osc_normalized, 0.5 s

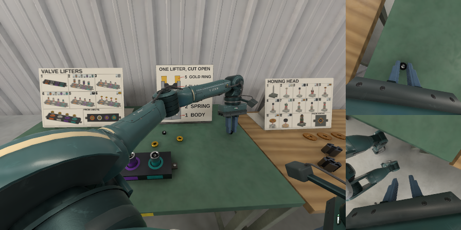R 289 -100 66, 0 1 -100, 99 -17 0, 30. L 578 131 37, -19 -28 -94, -82 58 0, 19. Base. Head 42 33. Camera 96 59 384, 62 56 -54, 67 -74 0

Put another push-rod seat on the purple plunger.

[0.000, 0.000, 0.000, 0.000, 0.000, 0.000, 0.46, -0.612, 0.327, 0.107, 0.000, 0.000, 0.000, 1.00, 0.000, 0.000, 0.000, 0.000, 0.000]
